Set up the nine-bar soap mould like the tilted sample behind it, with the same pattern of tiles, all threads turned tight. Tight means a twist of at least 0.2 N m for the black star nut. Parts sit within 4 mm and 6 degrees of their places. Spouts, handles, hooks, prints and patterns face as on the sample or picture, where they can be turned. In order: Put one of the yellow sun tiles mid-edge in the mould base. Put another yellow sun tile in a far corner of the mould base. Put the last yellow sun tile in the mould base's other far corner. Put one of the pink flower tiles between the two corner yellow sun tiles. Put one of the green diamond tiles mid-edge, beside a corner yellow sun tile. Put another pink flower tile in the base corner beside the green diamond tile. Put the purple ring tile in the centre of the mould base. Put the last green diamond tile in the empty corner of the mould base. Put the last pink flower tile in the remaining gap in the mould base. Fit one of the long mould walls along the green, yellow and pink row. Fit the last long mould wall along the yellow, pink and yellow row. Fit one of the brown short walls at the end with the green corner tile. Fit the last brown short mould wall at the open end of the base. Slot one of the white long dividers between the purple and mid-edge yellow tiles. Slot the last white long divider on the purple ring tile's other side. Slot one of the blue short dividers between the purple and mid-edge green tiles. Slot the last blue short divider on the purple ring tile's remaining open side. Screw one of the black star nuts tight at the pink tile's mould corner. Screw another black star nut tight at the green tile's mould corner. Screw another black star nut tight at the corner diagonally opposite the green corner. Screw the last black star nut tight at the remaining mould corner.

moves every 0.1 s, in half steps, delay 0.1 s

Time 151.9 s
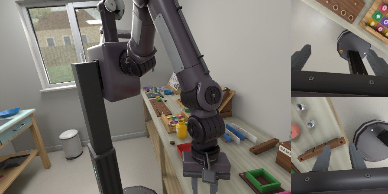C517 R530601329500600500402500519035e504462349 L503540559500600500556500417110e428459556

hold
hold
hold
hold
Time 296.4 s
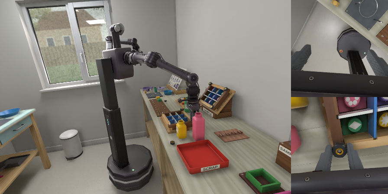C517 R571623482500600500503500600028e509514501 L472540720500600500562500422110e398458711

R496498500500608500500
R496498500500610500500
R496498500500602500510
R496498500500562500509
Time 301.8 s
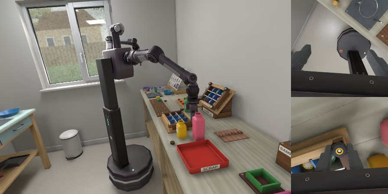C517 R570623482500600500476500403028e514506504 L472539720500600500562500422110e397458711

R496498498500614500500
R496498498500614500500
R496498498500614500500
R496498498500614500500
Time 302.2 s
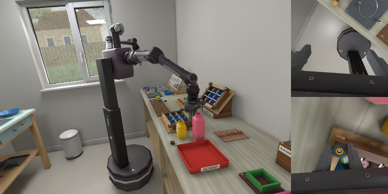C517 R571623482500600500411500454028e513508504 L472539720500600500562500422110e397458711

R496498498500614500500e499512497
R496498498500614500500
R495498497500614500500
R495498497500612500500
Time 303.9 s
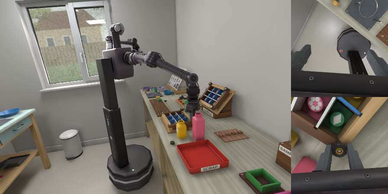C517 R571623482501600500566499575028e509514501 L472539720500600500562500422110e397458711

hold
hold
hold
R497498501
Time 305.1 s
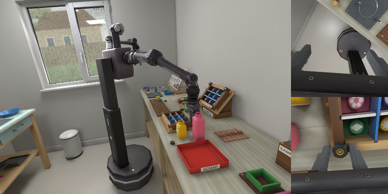C517 R570623482500600500478500598037e511510503 L472539720500600500562500422110e398458711

R497496501500404500500e505498503
R497496501500404500500
R497498501500426500480
R497498501500464500500
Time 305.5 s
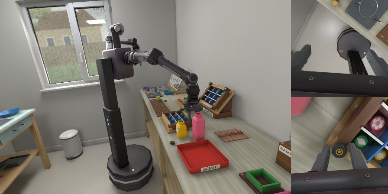C517 R570623482500600500419500558037e512509503 L472540720500600500562500422110e398459711

hold
hold
R496498500
hold
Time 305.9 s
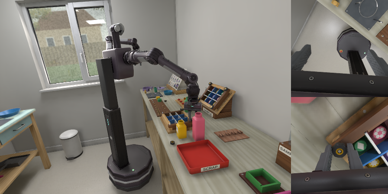C517 R571623482500600500410500544028e512509503 L472539720500600500562500422110e398459711

hold
hold
R496498500500520500500
R496498500500542500500
R496498500500552500500
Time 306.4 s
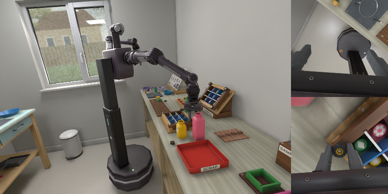C517 R571623482500600500416500554028e512509503 L472539720500600500562500422110e397459711

R496498500500554500500
R496498500500554500500
R496498500500554500500
R496498500500556500500
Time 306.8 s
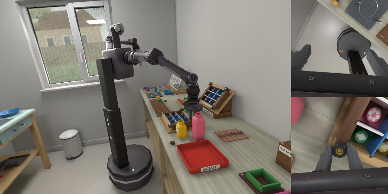C517 R571623482500600500444499583028e512509503 L472539720500600500562500422110e397459711

R496498500500556500500e498512499
R496498500500556500500
R496498500500556500500
R496498500500556500500
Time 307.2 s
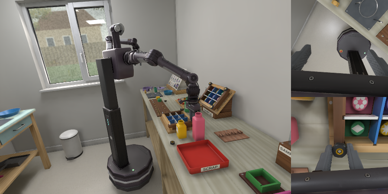C517 R571623482500600501482499598028e511511502 L472539720500600500562500422110e397459711

R496498500498554499500
R496498500498542499500
R497498501500494500500
hold
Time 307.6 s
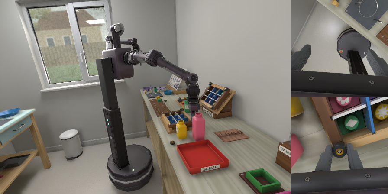C517 R571623482500600501512500599028e511512502 L472539720500600500562500422110e397459711

hold
hold
hold
R496498500500508500500
R496498500500518500500
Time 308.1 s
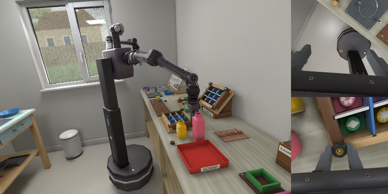C517 R571623482500600500505500600028e511511502 L472539720500600500562500422110e398459711

R497498501500518500500
hold
hold
R497498501500524500500
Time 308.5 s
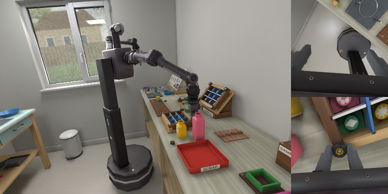C517 R571623482500600501512500599028e511511502 L472539720500600500562500422110e398459711

R497498501500542500500
R497498501500534500500
hold
hold
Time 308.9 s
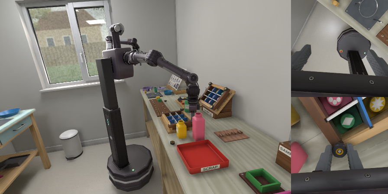C517 R571623482500600500530500595028e511512502 L472539720500600500562500422110e398458711

R496498500500504500514
hold
hold
hold
hold
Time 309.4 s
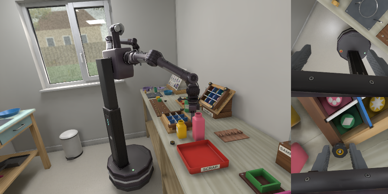C517 R570623482500600500531500595042e511512502 L472539720500600500562500422110e398459711

hold
R499474502
R497452505
R492446525500490500500
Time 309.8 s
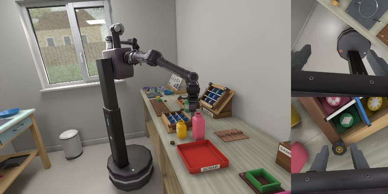C517 R571620482500600500532500595042e510511502 L472539720500600500562500422110e398459711

R487448549500478500500
R480460584500460500500e463498484
R478476612500442500500
R476488624500430500500
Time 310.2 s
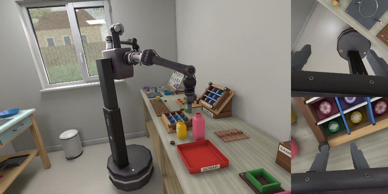C517 R568611496500600500510500600042e501510498 L472539719500600500562500422110e398459711

R474496623502426501500
R476498620502424501500
R477500614500422500500
R477500609500422500500e530504511
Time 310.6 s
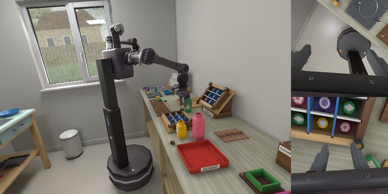C517 R563610523500600500454500589042e501508497 L472539720500600500562500422110e398459710

R476498606502422501500e535508515
R478498603502422501500e541506521
R479498601500422500500
R479498601500422500500
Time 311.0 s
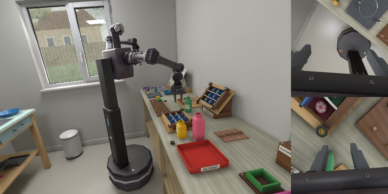C517 R558610546500600500412500547042e508509501 L472540720500600500562500422110e398458711

R479498599502424501500
R479498599502422501500
R478498598500422500500
R477498600501422498500
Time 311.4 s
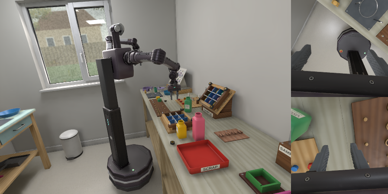C517 R554610568499600500401499489042e520511508 L472539720500600500562500422110e398458710

R478498603502422501500
R479498606500424500500e567510576
R479498610500424500500e566506587
R477498614501422498500
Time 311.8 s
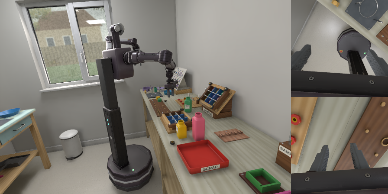C517 R550610591500600500424500435042e533514522 L472539720500600500562500422110e398458710

R475500617500422500500
R476506620500426500500
R473516621502432501500
R476534606502444501500e522518618
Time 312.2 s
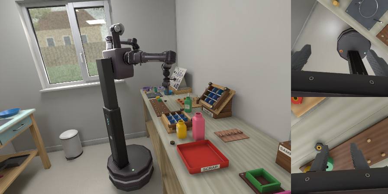C517 R545611617500600499472499404042e545516546 L472539720500600500562500422110e397458710

R480548589503458499500e510522601
R488550552501476498500e502522568
R495542520500490500500
R499524502
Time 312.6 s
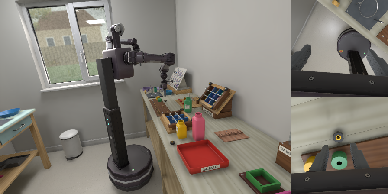C517 R542621634500600499499499400042e548520566 L472540720500600500562500422110e397458710

hold
hold
hold
R498498499
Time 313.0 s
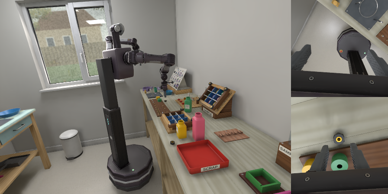C517 R542623634500600500499500400042e548522568 L472539720500600500562500422110e397458710

hold
hold
hold
hold
R501516498501502498500
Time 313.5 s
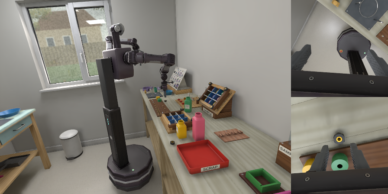C517 R542623634500600500499500400042e548522568 L472540720500600500562500422110e397458710

R501534498
R501548498
R500552500
R498544499
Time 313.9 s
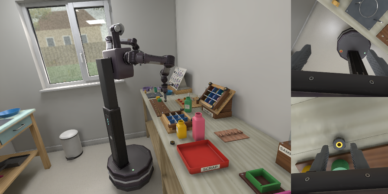C517 R542631634500600500498500400042e547525569 L472539720500600500562500422110e397458710

R498528499
R499512497
R497504496
hold
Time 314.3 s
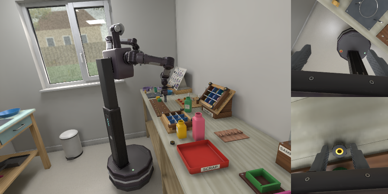C517 R542637634500600500498500400042e546529571 L472540720500600500562500422110e397458710

hold
R498498499502500501475
hold
R499498497
hold
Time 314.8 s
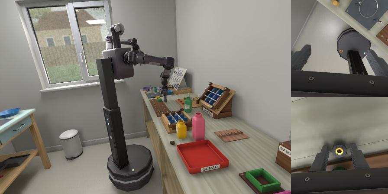C517 R542637634500600501498501400042e546529570 L472540720500600500562500422110e397458710

hold
hold
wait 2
R498478499
R499454497
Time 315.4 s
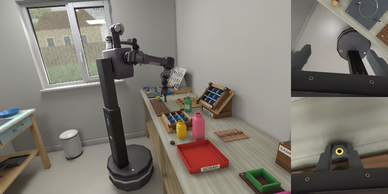C517 R542637634500600501498501400028e546529570 L472540720500600500562500422110e397458710

R498430490
R494414477500496500500
R487422442498486499500e504452442
R483442409498478499500
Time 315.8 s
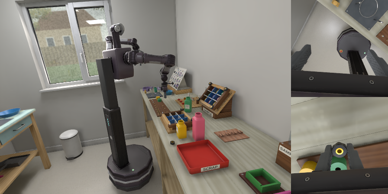C517 R542623632500600501499501400028e548522564 L472540720500600500562500422110e397458710

R479464389499470502500
R477482381499466502500
R478494379500462500500
R478498379500460500500
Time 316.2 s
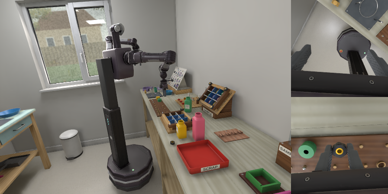C517 R538614609500600500520500402028e544515541 L472539720500600500562500422110e397458711

R477500381499458502500
R476500383500456500500
R477500381500454500500
R475498380500456500500
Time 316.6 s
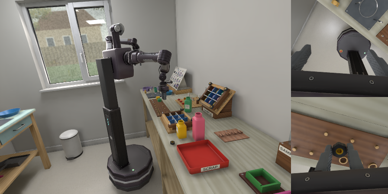C517 R533614583500600501550501413028e528513516 L472539720500600500562500422110e397458710

R475498380500456500500e377480419
R477500381498458499500e376482436
R478500384498460499500
R478500384500462500500
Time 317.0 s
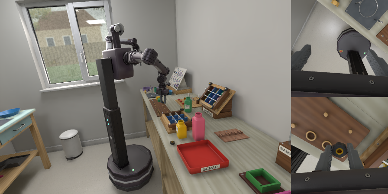C517 R528614557500600500575500434028e501508498 L472539719500600500562500422110e398459710

R479502389500468500500
R481504403500474500500e428470493
R484508429500482500500e456482498
R491510455498488499500e476494499
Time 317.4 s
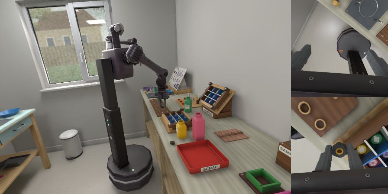C517 R524615533500600501589501454028e479501493 L472539720500600500562500422110e398458711

R495508479e491502500
hold
hold
hold
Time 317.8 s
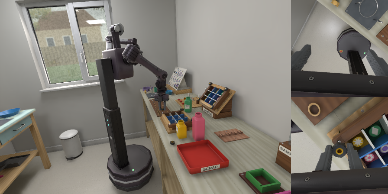C517 R523617527500600500591500459028e476500493 L472540720500600500562500422110e398459710

hold
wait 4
R497500501
R497502501502500501500
R497504501
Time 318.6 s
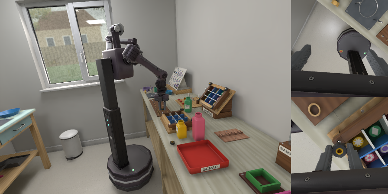C517 R523617527500600500591500459028e476500493 L472539720500600500562500422110e398459710

R498506499501500498500
R498508499
R498510499
R497508501
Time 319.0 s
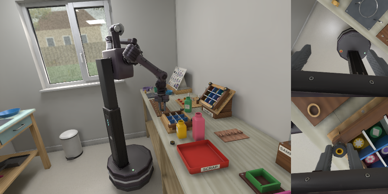C517 R523618527500600501591500459028e477500493 L472539720500600500562500422110e398459710

R499508502
R497508501
R498508499
R498508499
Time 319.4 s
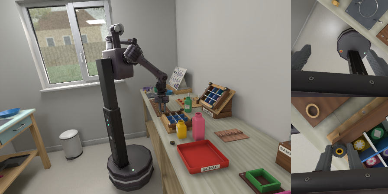C517 R523621527500600501591500459028e478501493 L472539720500600500562500422110e398459710

R497508501
R497506501
hold
hold
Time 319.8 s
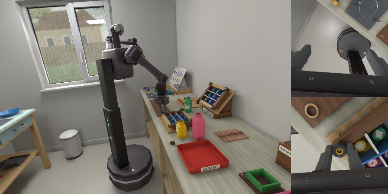C517 R523622527500600500591500459028e480502493 L472539720500600500562500422110e398459710

R498500499500548500500e490514497
R498500499500594500500
R498500499500610500500e481526497
R497500501500612500500e477530497
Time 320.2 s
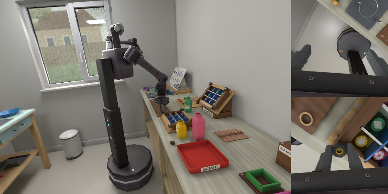C517 R523622527500600501571500430028e478504493 L472539720500600500562500422110e398458711

R497500501500614500500e477530497
R497500501500614500500
R497500501500614500500e495510497
R498500499500614500500
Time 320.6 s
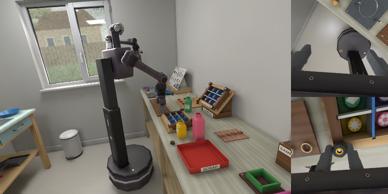C517 R523623527500600500494500400028e473509492 L472539720500600500562500422110e398458711

R498500499500612500500e503500499
R498500499498612499500
R498500499500614500500e507496499
R498500499500614500500
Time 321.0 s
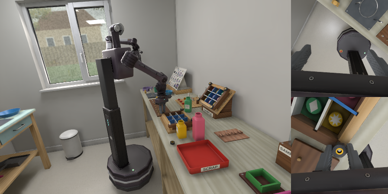C517 R523623527500600500421500439028e472510492 L472539720500600500562500422110e398458711

R498500499498614499500e505500498
R497500501500614500500
R497500501500614500500e505500498
R497500501500614500500
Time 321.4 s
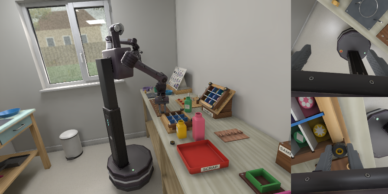C517 R523623527500600500402500520028e472510492 L472540720500600500562500422110e398458711

R497500501500614500500e505500498
R497500501500614500500
R497500501500612500500e502506501
R497500501500612500500e504502500
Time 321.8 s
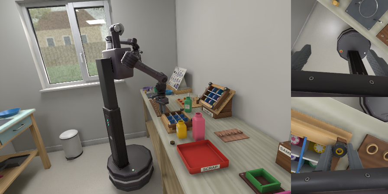C517 R523623527500600499452501588028e472511492 L472539720500600500562500422110e398459711

R497500501500614500500e506500501
R497500501500614500500e501502498
R497500501500614500500
R497500501500606500510
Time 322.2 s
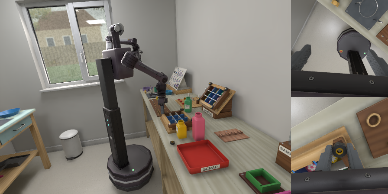C517 R523623527500600500534501594028e473511492 L472539720500600500562500422110e398458711

R497500501500566500509e487520500
R497500501500524500500
hold
hold
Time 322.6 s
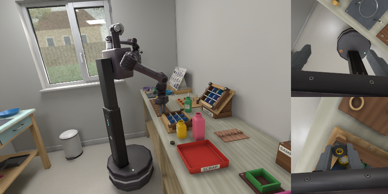C517 R523623527499600500576500565028e470514493 L472539720500600500562500422110e398458711

hold
hold
hold
R496498498500454500500
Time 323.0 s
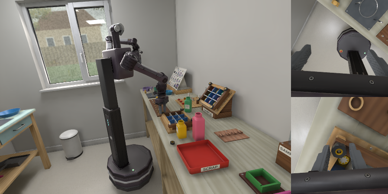C517 R523623527499600500576501565037e470514493 L472539720500600500562500422110e398458711

R498496499500408500500e521474497
R500496500501394498500
R500498500501394498500e521474499
R497498501500392500500
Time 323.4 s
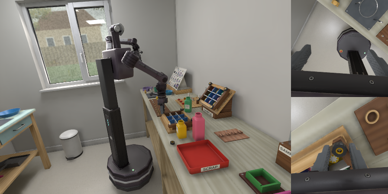C517 R523623527500600500523500597037e473510492 L472539720500600500562500422110e398459710

R496498500500392500500e526478502
R496500500500392500500
R498498499500392500500e519480503
R498498499500392500500
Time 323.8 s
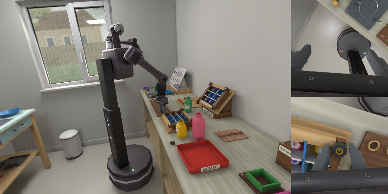C517 R523623527500600500444500583037e478504493 L472539720500600500562500422110e398458711

R497498501500392500500
R497500501500392500500e521480504
R500500500500394500500
R498498499500394500500
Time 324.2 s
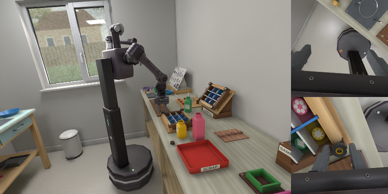C517 R523623527500600500401500516037e483499494 L472539720500600500562500422110e398459710

R496498498500392500500e515484505
R497498501501392498500
R497498501501392498500
R497498501500392500500e520484505
